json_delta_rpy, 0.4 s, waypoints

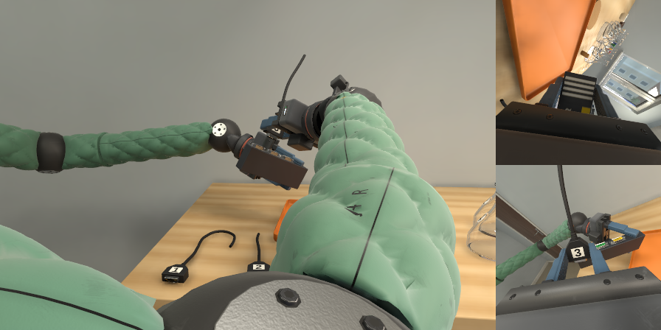R 896 -47 244, 4 99 -17, 89 -11 -44, 39. L 999 24 125, 44 -80 -41, 39 -24 89, 56. Camera 458 -627 313, 53 83 -19, 84 -54 -1

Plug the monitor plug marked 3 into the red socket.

{"right": {"position": {"x": 15.5, "y": 24.9, "z": 8.6}, "rotation": {"roll": 12.4, "pitch": -1.2, "yaw": 0.9}, "grip": 0.26}, "left": {"position": {"x": 1.4, "y": -14.9, "z": 7.5}, "rotation": {"roll": -8.5, "pitch": 1.8, "yaw": 2.0}, "grip": 0.41}}
